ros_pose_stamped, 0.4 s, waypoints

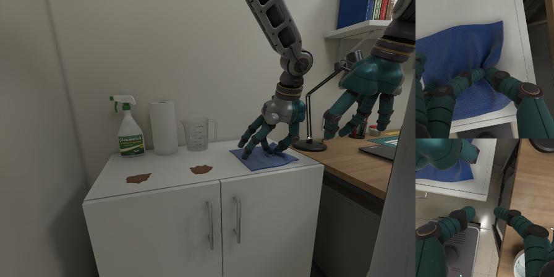R 543 -281 936, 40 8 -91, 17 -99 -1, 40, tips 0 -36 231, 37 164 206, 0 32 234, -37 164 206. L 721 -162 832, 34 -5 -94, -23 -97 -3, 0, tips 0 16 233, 37 -132 229, 0 -12 235, -37 -128 230. Camera 33 289 1106, 94 -23 -27, -25 -97 -4
right_pose: {position: {x: 0.5435, y: -0.2806, z: 0.9360}, orientation: {x: -0.975, y: -0.080, z: -0.205, w: 0.023}}
right_gripper: {position: 0.0397}
right_thumb: {thumb_x: 0.0000, thumb_y: -0.0356, thumb_z: 0.2313}
right_index: {index_x: 0.0368, index_y: 0.1639, index_z: 0.2063}
right_middle: {middle_x: 0.0000, middle_y: 0.0324, middle_z: 0.2343}
right_ring: {ring_x: -0.0368, ring_y: 0.1639, ring_z: 0.2064}
left_pose: {position: {x: 0.7210, y: -0.1616, z: 0.8322}, orientation: {x: 0.978, y: -0.115, z: 0.174, w: 0.007}}
left_gripper: {position: 0.0000}
left_thumb: {thumb_x: 0.0000, thumb_y: 0.0159, thumb_z: 0.2328}
left_index: {index_x: 0.0368, index_y: -0.1319, index_z: 0.2294}
left_middle: {middle_x: 0.0000, middle_y: -0.0122, middle_z: 0.2353}
left_ring: {ring_x: -0.0368, ring_y: -0.1277, ring_z: 0.2304}

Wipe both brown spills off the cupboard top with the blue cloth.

right_pose: {position: {x: 0.5435, y: -0.2801, z: 0.9361}, orientation: {x: -0.975, y: -0.080, z: -0.205, w: 0.023}}
right_gripper: {position: 0.0394}
right_thumb: {thumb_x: 0.0000, thumb_y: -0.0346, thumb_z: 0.2310}
right_index: {index_x: 0.0369, index_y: 0.1640, index_z: 0.2062}
right_middle: {middle_x: 0.0000, middle_y: 0.0326, middle_z: 0.2343}
right_ring: {ring_x: -0.0369, ring_y: 0.1640, ring_z: 0.2062}
left_pose: {position: {x: 0.6989, y: -0.0781, z: 0.8285}, orientation: {x: 0.978, y: -0.119, z: 0.172, w: 0.015}}
left_thumb: {thumb_x: 0.0000, thumb_y: -0.0132, thumb_z: 0.2183}
left_index: {index_x: 0.0369, index_y: -0.1237, index_z: 0.2325}
left_middle: {middle_x: 0.0000, middle_y: 0.0294, middle_z: 0.2118}
left_ring: {ring_x: -0.0369, ring_y: -0.1245, ring_z: 0.2319}
